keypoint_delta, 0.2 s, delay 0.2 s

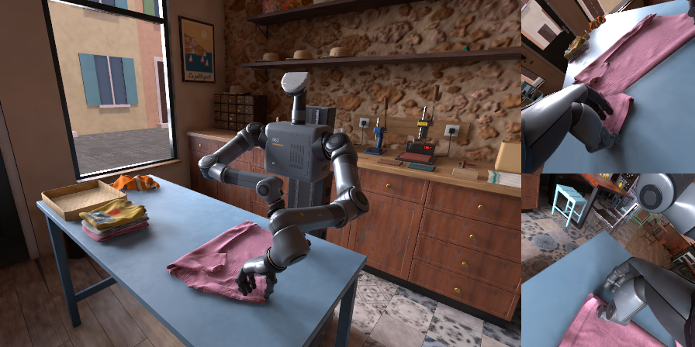R 129 543 893, 0 100 -1, 82 0 -57, 33, tips 17 22 123, 26 71 125, 6 72 124, -15 72 121. L 7 545 631, 0 100 0, 81 0 -59, 33, tips 17 -21 123, 26 -71 124, 6 -71 124, -15 -72 121. Base. Camera 562, 1 30 95, 100 -2 0

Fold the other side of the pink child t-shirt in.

R500501500500500500500500500t500500500i500501500m500500500r500500500 L500502500495499504505499497t500494500i500502500m500500500r500505500 B500500500
